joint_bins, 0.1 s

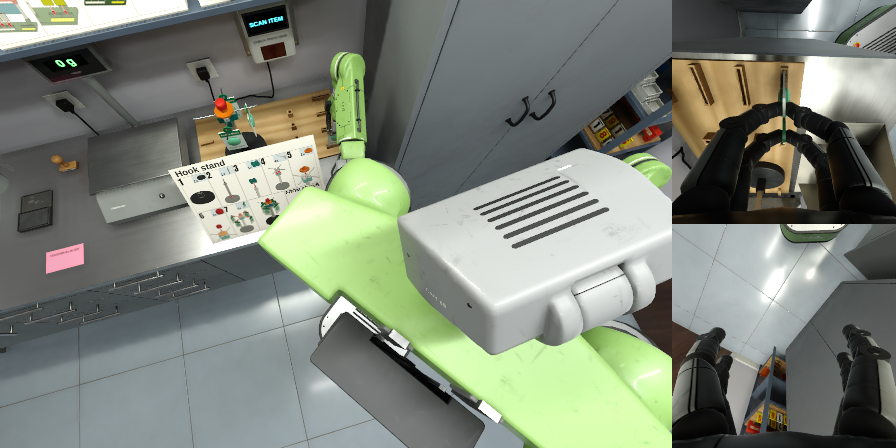R joints 2 8 76 22 130 134 39, 579 -210 143, 0 0 -100, 0 100 0, 126, tips 18 -74 147, 18 74 147, -18 74 147, -18 -74 147. L joints 41 -1 78 28 41 -136 61, 406 534 119, -14 10 -99, -59 -81 0, 0, tips 19 6 146, 18 -7 146, -18 -6 146, -18 7 146. Torso joints 819. Base. Camera -86 114 1032, 23 21 -95, 62 -78 -2

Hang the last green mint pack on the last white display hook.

128 128 128 128 128 128 128 255 128 128 128 128 128 128 128 128 128 128 128 128 128 129 132 125 131 124 130 0 128 128 128 128 128 128 128 128 128 128 128 128 128 128 128 128
